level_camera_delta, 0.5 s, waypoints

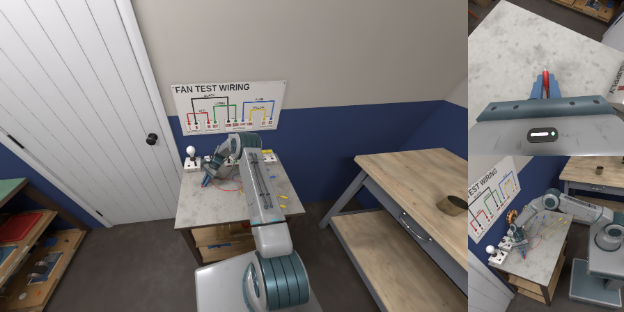R -179 756 587, -48 76 -44, -68 0 74, 11. Base. Head -16 42. Camera 771, 0 67 74, 100 0 0

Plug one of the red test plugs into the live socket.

R485432502541488521489 B500500500 E500499
